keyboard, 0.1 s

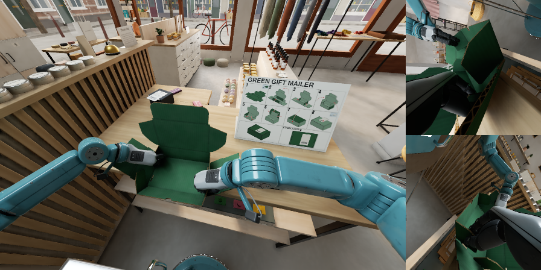R 15 442 191, 3 98 20, -99 0 17, 0, tips 17 40 125, 23 54 126, 4 52 124. L -195 470 336, 11 78 61, -98 0 18, 0, tips 15 -41 124, 21 -53 125, 4 -53 126. Base. Head 8 45. Camera 1328, 0 71 71, 100 0 0

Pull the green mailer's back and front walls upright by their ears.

R> w3 k3 j1 thumb -1 1 0 L> s1
